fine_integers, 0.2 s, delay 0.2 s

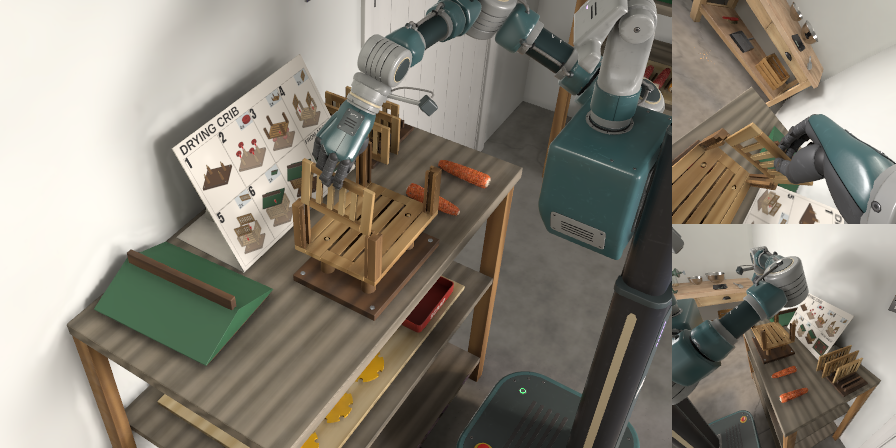R 410 313 1132, 25 2 -97, -11 99 -1, 4, tips 16 39 124, 21 58 124, 4 57 122, -10 40 66, -22 39 60. Base. Camera -251 1228 2063, 43 -59 -68, -81 -58 -2
41004,31280,113157,-1684,28867,31,364,1555,3914,12401,2058,5845,12415,373,5713,12234,-982,4004,6641,-2152,3928,5978,0,0,0

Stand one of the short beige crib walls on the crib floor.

40918,31306,112211,-1715,29055,-11,0,1586,4857,12093,2040,5419,12276,406,5309,12048,-999,4056,6593,-2137,3917,5941,-6,9,1
